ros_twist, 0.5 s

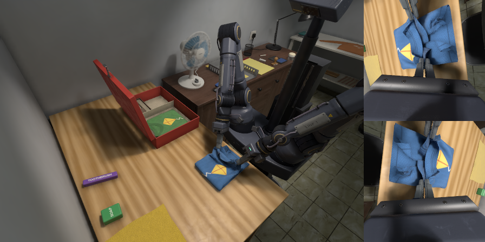R 335 -63 73, 39 37 -85, 83 26 49, 3. L 327 65 72, 39 -37 -85, -83 25 -49, 4. Base. Camera 887 339 802, -46 -59 -66, -80 60 2

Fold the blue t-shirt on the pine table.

right_twist: {linear: {x: -0.009, y: -0.001, z: -0.014}, angular: {x: -0.01, y: -0.02, z: 0.04}}
right_gripper: {position: 0.001}
left_twist: {linear: {x: -0.010, y: 0.000, z: -0.012}, angular: {x: 0.00, y: -0.02, z: -0.03}}
left_gripper: {position: 0.006}
cmd_vel: {linear: {x: 0.000, y: 0.000}, angular: {z: 0.000}}
